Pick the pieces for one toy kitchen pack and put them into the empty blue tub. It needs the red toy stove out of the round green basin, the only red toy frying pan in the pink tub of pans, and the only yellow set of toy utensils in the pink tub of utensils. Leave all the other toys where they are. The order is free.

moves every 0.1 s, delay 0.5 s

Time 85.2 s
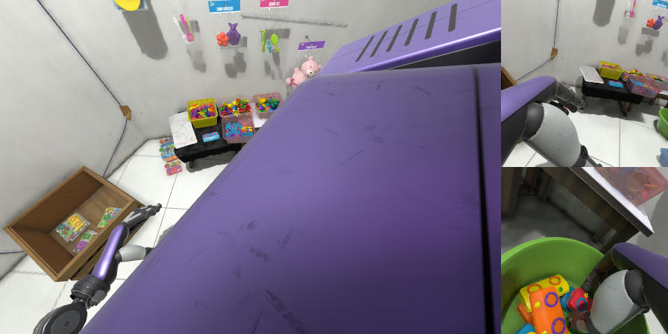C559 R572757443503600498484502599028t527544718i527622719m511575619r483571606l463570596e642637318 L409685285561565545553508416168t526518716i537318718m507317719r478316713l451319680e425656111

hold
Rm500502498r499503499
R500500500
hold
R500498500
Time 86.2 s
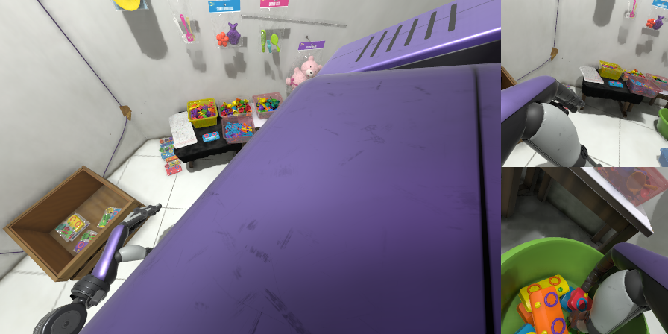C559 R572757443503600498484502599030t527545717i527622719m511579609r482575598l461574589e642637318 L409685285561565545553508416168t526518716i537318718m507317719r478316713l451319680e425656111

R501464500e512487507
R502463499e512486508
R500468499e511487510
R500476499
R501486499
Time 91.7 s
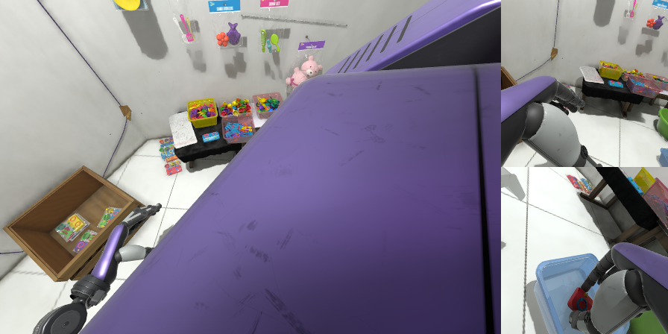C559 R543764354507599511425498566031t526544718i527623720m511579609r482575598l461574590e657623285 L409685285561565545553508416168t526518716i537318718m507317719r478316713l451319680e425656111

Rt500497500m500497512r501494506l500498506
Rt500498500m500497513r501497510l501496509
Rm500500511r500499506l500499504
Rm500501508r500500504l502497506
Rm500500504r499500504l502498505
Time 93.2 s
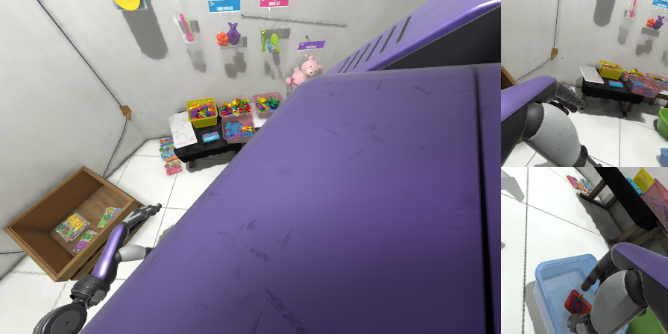C559 R544760354507599511425498567038t526537718i527627720m511576630r483570615l462568604e659620285 L409685285561565545553508416168t526518716i537318718m507317719r478316713l451319680e425656111

R499452512503497500500e514479523
R499453517505496501500t500512500i500491500e514478527
R498455522507495501500t500515500i500487500e513479527
R498456525508494501500t500514500i500487500e511480525
R497455527508493502500t500513500i500487500e510479523
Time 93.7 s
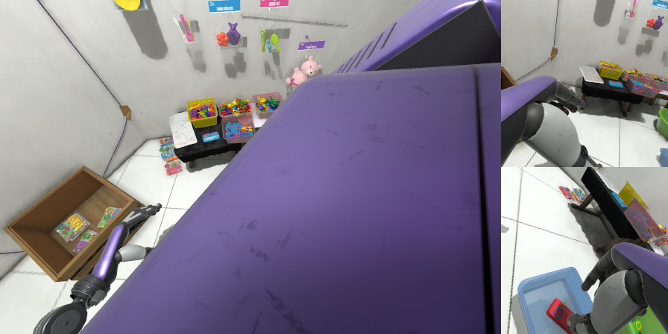C559 R543736356506599513425496566038t526537718i527627720m511576630r483570615l462568604e668607290 L409685285561565545553508416168t526518716i537318718m507317719r478316713l451319680e425656111

R498456528508493502500t500510500i501487500e509478525
R498456529509494502500t501506498i501493498m499500499r500500499l501500499e506480525
R498458531509495501500t500501500i500496500m499500500r500500501l501500500
R497461534508495500500t500504499i500494499m500500499r500500499l501500499
R497465539507495500500t501514496i502484495m500500495r500501495l501501496
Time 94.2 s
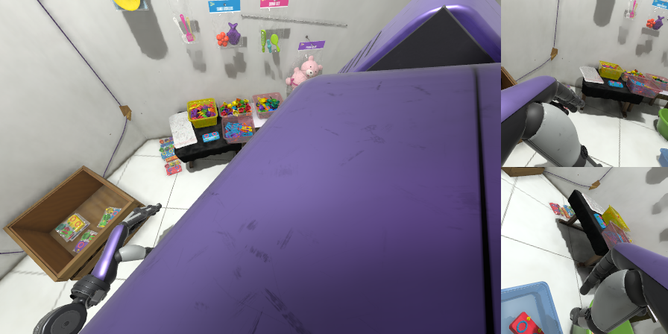C559 R542713367502597523420488558015t526553718i527614720m511576630r483570615l462568604e675596298 L409685285561565545553508416168t526518716i537318718m507317719r478316713l451319680e425656111

R496468542506495500500t500501500i500498500m500500501r500500501l500501500
R495471545506495499500t500504499i500496499m500500498r500500499l500500499
R495475548505496498500t499493503i498509503m500500503r500500503l500499503
R495478549504496497500i499507502
R494480550504496497500e488491547
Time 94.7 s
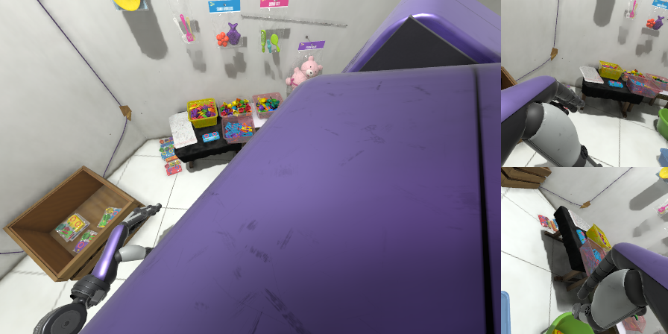C559 R540688387495593536413478545000t527567716i529595717m511576628r483571613l463568602e681577314 L409685285561565545553508416168t526518716i537318718m507317719r478316713l451319680e425656111

R494481551504497497500t500499500e487503536
R495483552503498497500e486505535
R495485552502497497500e484504537
R494486553502497497500e482505537
R495487554502498497500e480504538
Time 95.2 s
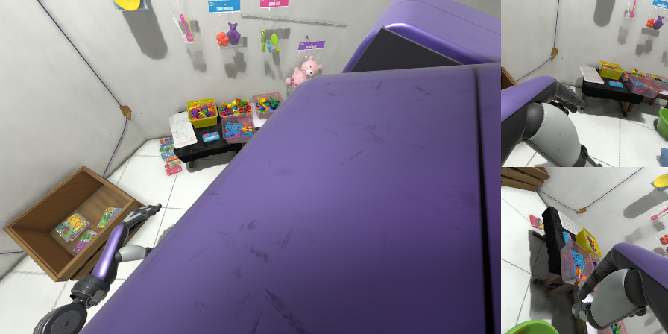C559 R537676411494592539409479536000t526562718i528601720m511576630r483570615l463568604e679563336 L409685285561565545553508416168t526518716i537318718m507317719r478316713l451319680e425656111

R495489554502498497500e477506538
R495490553502498496500e477508536
R494491554502499496500e474512536
R494491554501499496500e474514534
R494492554501498497500e473516532
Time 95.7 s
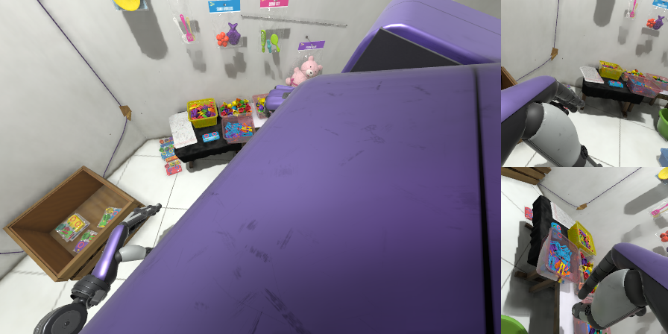C559 R533668440497592539406485529001t526562718i528602720m511576630r483570616l463568605e672558355 L409685285561565545553508416168t526518716i537318718m507317719r478316713l451319680e425656111

R495493554501498497500e468509536
R495493555501499496500
R496494549501499497500
R498495538502500498500
R500496524503501498500
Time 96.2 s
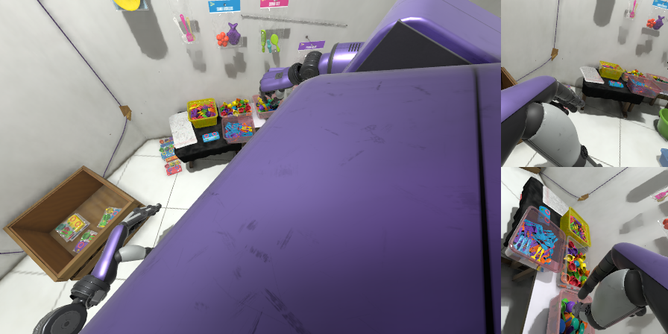C559 R529664469503593537403493524001t526562718i528602720m511576630r483570616l463568605e660558374 L409685285561566545553508416168t526518716i537318718m507317719r478316713l451319680e425655111

R501498510503501499500
hold
hold
R502500499
hold
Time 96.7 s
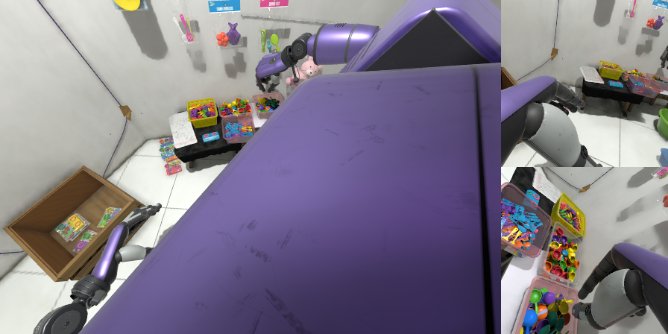C559 R526662494508594535402500521001t526562718i528602720m511576630r483570616l463568605e645556390 L409685285561565545553508416168t526518716i537318718m507317719r478316713l451319680e425656111

hold
R502500498
hold
hold
hold
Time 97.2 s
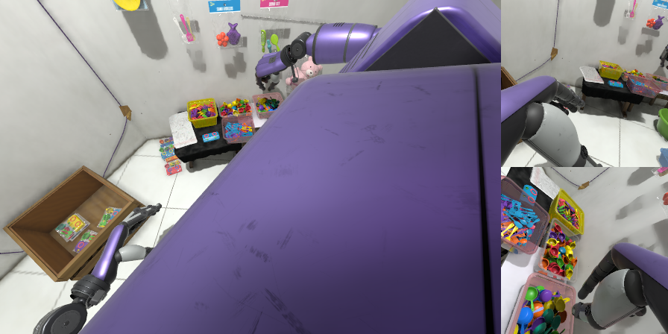C559 R526662495508593537402500521001t526562718i528602720m511576630r483570616l463568605e644556391 L409685285561565545553508416168t526518716i537318718m507317719r478316713l451319680e425656111

R508508499501499499500
R516518497503499497500
R524529496505498496500e501507498
R527533495506497495500
R530535495507497495500
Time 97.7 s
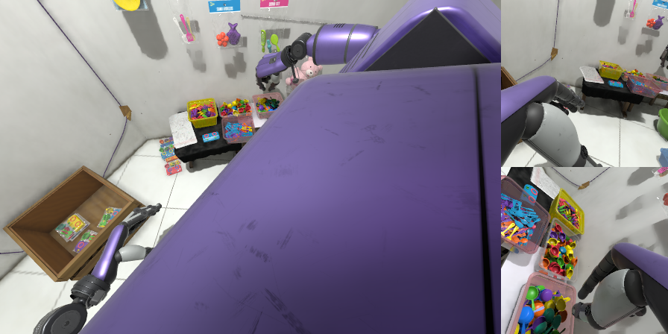C559 R527662495508593537402500521001t526562718i528602720m511576630r483570616l463568605e644556391 L409685285561565545553508416168t526518716i537318718m507317719r478316713l451319680e425656111

R529534495507498496500
R523527496505498496500
R517519497503498497500
R508508498
hold
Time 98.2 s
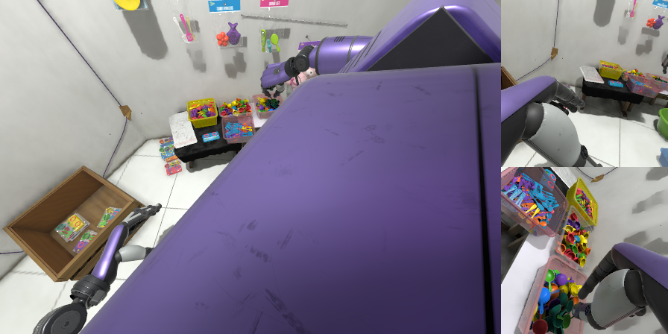C559 R538675494514589544402506519001t526562718i528602720m511576630r483570616l463568605e647560387 L409685285561565545553508416168t526518716i537318718m507317719r478316713l451319680e425656111

R501499499
hold
R501500499
R501504500499503499500
R503508500498506498500
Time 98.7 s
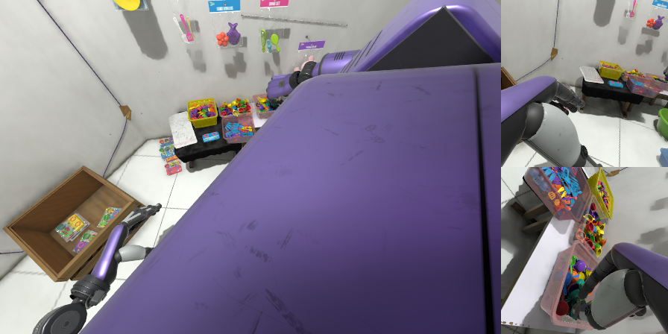C559 R547686493517584551402510516001t526562718i528602720m511576630r483570616l463568605e650563384 L409685285561565545553508416168t526518716i537318718m507317719r478316713l451319680e425656111

R504514500499505498500
R503516499e485497515
R502514498
R502509498
R501505499
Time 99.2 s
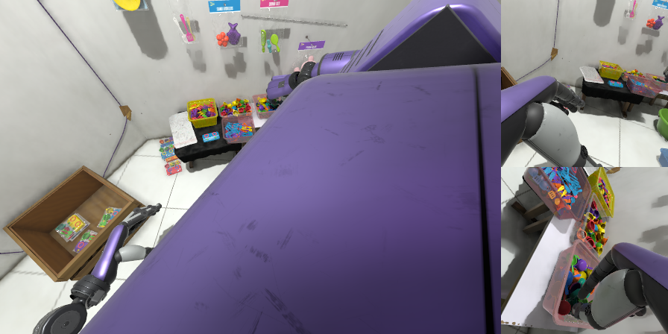C559 R548688493521585548403512521001t526562718i528602720m511576630r483570616l463568605e649563385 L409685285561565545553508416168t526518716i537318718m507317719r478316713l451319680e425656111

R501504499
hold
hold
hold
Rt500505500i500496500
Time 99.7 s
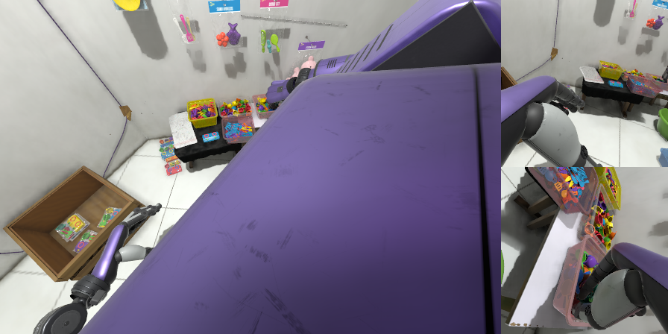C559 R549695493523585548404513523001t526562718i528601720m511576630r483570616l463568605e646564388 L409685285561565545553508416168t526518716i537318718m507317719r478316713l451319680e425656111

Ri500495500
Rt500505500i501495500
Rt500505500i500499500
Rt500505500
Rt500503499i501495499m500500499r500500499l501501499
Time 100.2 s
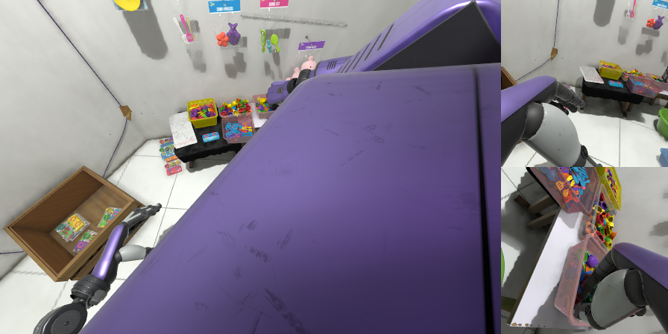C559 R549696493522585548403513523000t526562718i528601720m511576630r483570616l463568605e646564387 L409685285561565545553508416168t526518716i537318718m507317719r478316713l451319680e425656111

Rt501507497i502489497m500500495r500501495l501501496
Rt502512495i503484494m500499494r500500495l501501495
Rt501514495i502485495m500500494r500500495l501501496
Rt501510497i501491497m500500494r500500495l501501496
Rt501505499i501495499m500500494r499501495l501501496
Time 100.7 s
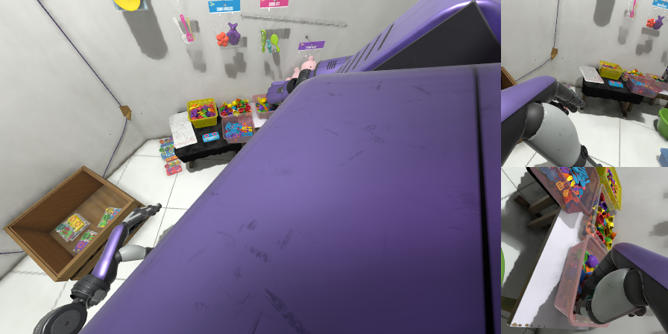C559 R549696493522585548403513522000t526570718i528597720m511576630r483570615l463568604e646564388 L409685285561565545553508416168t526518716i537318718m507317719r478316713l451319680e425656111

Rm500500495r499501495l500501496
Ri501494498m500500495r500501495l500501496
Rt501506498m500500495r500501495l500501496
Rm500501495r500501495l500501496
hold
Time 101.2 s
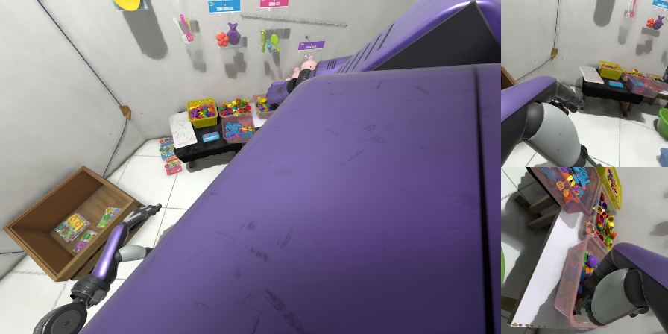C559 R549696493522585548403513522000t526570717i529594719m511576620r483571608l463570597e646564388 L409685285561565545553508416168t526518716i537318718m507317719r478316713l451319680e425656111

R500498499m500502497r499502498l500501498
hold
Rm500501498r499503499
R500499499
hold
